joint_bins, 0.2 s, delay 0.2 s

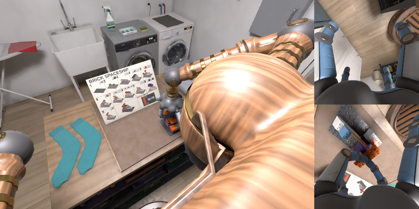R joints 99 101 -118 135 77 -63 -33, 362 -503 981, -1 0 -100, 35 94 0, 0, tips 0 -7 163, 141 0 162, 0 9 163, -142 0 161. L joints -28 77 87 116 -79 -98 4, 554 476 1067, 0 0 -100, 0 -100 0, 195, tips 0 110 179, 110 0 179, 0 -110 179, -110 0 179. Torso joints 423. Base. Head -50 48. Camera 86 -63 1665, 43 -50 -75, -76 -65 0

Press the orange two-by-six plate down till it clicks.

128 126 126 127 126 128 128 0 128 134 123 127 128 129 128 120 121 130 128 129 128 128 128 128 128 128 128 255 128 128 128 128 128 128 128 128 128 128 128 128 128 128 128 128 128 128
